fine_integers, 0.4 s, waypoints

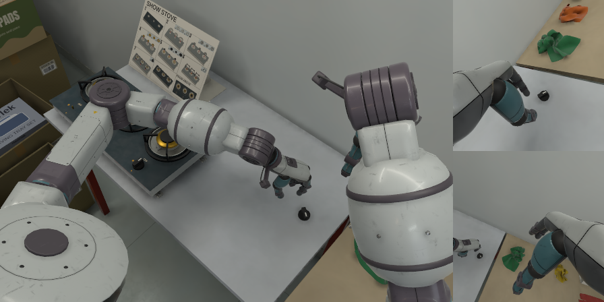R 718 -172 582, 0 0 -100, 100 0 0, 119, tips 21 -14 152, 30 130 154, 6 130 155. L 787 33 116, 0 -2 -100, -88 48 -1, 22, tips 21 -28 153, 22 -88 155, 8 -54 92. Base. Camera 188 -366 1183, 40 48 -78, 77 -63 1
71754,-17154,58221,-22202,-22201,-40,11900,2130,-1362,15190,2993,12961,15360,575,13028,15451,78691,3263,11559,15943,-26974,233,2234,2113,-2817,15332,2242,-8801,15485,827,-5382,9247,0,0,0

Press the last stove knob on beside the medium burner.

71747,-17137,58204,-22197,-22201,-54,11900,2125,-1353,15192,2996,12954,15362,572,13022,15453,82145,-1555,6364,17225,-26463,264,2231,2167,-2827,15333,2255,-8730,15506,822,-5397,9275,15,3,-1
